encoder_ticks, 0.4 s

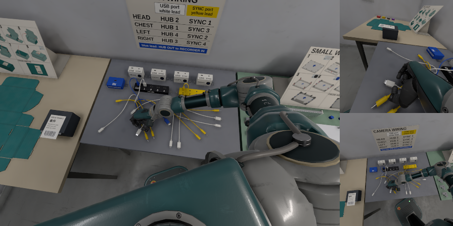R joints 45 36 -94 94 61 -20 22, 387 49 21, -30 32 -90, 71 70 1, 12, tips 18 28 107, 17 65 108, 7 44 74, -10 41 66, -22 39 60. Torso joints 842. Base. Head -18 65. Camera 110 -22 741, 39 -13 -91, -31 -95 0
2561,2462,977,3112,2744,1816,2303,12,18,28,107,17,65,108,7,44,74,-10,41,66,-22,39,60,842,0,0,2048,1842,2793

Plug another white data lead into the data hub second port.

2575,2411,966,3065,2760,1735,2325,12,18,27,107,17,65,107,7,44,74,-10,41,65,-21,40,59,842,0,0,2048,1842,2793
